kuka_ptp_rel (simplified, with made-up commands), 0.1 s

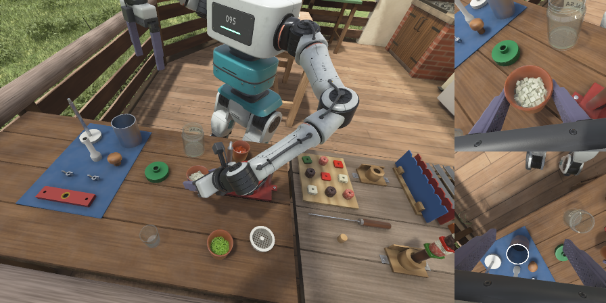R joints 117 33 -93 100 -66 97 -112, 422 -126 333, 0 0 -100, 0 100 0, 128. L joints 76 52 -95 67 134 -65 81, 528 241 84, 0 -68 -73, -99 9 -9, 70. Torso joints 379. Base. Camera 764 568 670, -51 -44 -74, -70 71 6

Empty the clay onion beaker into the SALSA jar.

R: PTP_REL {A1 -0.02, A2 -0.03, A3 -0.01, A4 -0.07, A5 -0.01, A6 0.00, A7 -0.04}
L: PTP_REL {A1 2.81, A2 1.00, A3 0.84, A4 3.75, A5 -2.84, A6 -0.92, A7 0.07}
L: GRIP(54.9)
